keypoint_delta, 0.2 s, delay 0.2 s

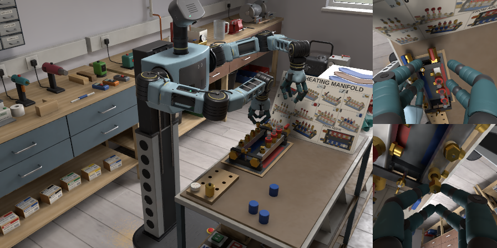R 313 764 1516, 2 95 31, -99 -2 11, 14, tips 19 -14 130, 19 15 131, -19 7 128, -19 -7 128. L 462 658 1515, 0 100 0, 62 0 -78, 37, tips 19 27 131, 19 -27 131, -19 -26 131, -19 27 131. Base. Camera 889, -1 46 89, 100 2 0

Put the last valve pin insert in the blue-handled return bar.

R500504499488498504515499501t500502499i500496499m500504501r500496501 L500500500i500500500m500500500r500500500 B500500500
